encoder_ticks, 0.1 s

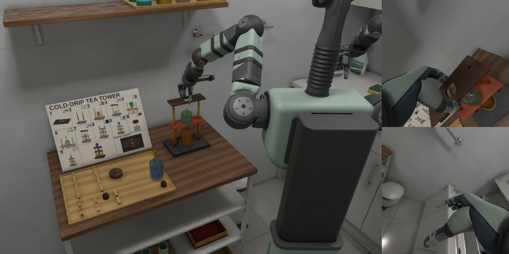R joints 163 52 57 126 75 -16 -20, 418 -238 428, 0 0 -100, 100 0 0, 81, tips 13 -10 103, 18 89 104, 3 90 105, -11 90 102. L joints 137 -12 -46 115 -30 6 18, 495 394 265, 0 2 -100, -88 -47 -1, 53, tips 12 -7 104, 20 -72 105, 5 -72 105, -8 -36 47. Torso joints 758. Base. Camera -768 359 879, 85 1 -52, 1 -100 0
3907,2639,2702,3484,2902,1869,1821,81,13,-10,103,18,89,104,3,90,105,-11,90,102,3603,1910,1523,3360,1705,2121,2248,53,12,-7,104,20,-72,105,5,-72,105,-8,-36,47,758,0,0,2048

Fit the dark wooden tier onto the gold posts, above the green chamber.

3908,2639,2702,3484,2902,1868,1822,81,13,-10,103,18,89,104,3,90,105,-11,90,102,3591,1909,1529,3362,1714,2135,2254,38,14,-27,102,20,-63,105,5,-62,104,-8,-37,47,758,0,0,2048
